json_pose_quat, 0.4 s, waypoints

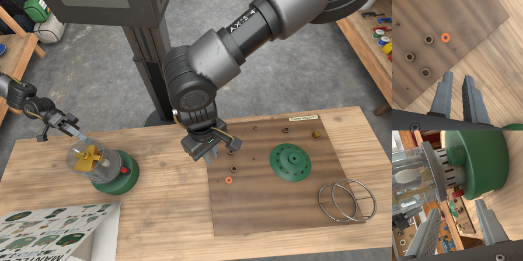R 452 -74 121, 35 88 -31, -12 -29 -95, 46. L 478 391 217, 16 17 -97, 77 -63 1, 14. Base. Camera 651 413 735, -43 -13 -89, -17 98 -6
{"right": {"position": [0.452, -0.074, 0.121], "rotation": [0.575, -0.796, 0.155, -0.108], "gripper": 0.046}, "left": {"position": [0.478, 0.391, 0.217], "rotation": [0.043, -0.898, -0.425, -0.108], "gripper": 0.014}, "base": [0.000, 0.000, 0.000]}

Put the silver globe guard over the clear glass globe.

{"right": {"rotation": [0.576, -0.795, 0.155, -0.108]}, "left": {"position": [0.472, 0.539, 0.187], "rotation": [0.063, -0.895, -0.412, -0.158]}}
